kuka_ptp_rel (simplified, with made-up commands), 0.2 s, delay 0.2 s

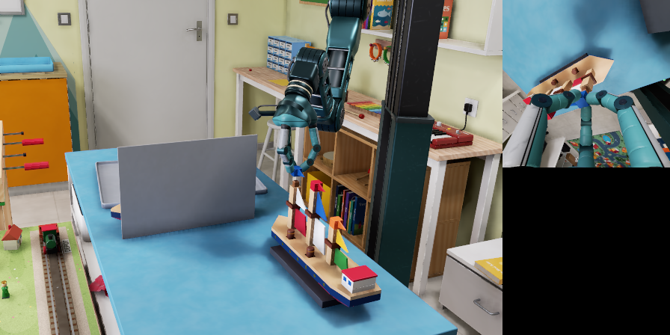R joints -72 28 110 -5 -91 -165, 232 466 216, -5 15 -99, -55 -83 -10, 13, tips 0 -18 152, 8 4 149, -15 9 152. Torso joints 720. Base. Camera 289 1635 624, 3 -94 -34, -100 -5 3

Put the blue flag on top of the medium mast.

PTP_REL {A1 0.09, A2 -0.08, A3 0.23, A4 0.09, A5 -0.11, A6 -0.05}
GRIP(0.0)
SET_middle({middle_x -1.1, middle_y 0.1, middle_z 0.2})
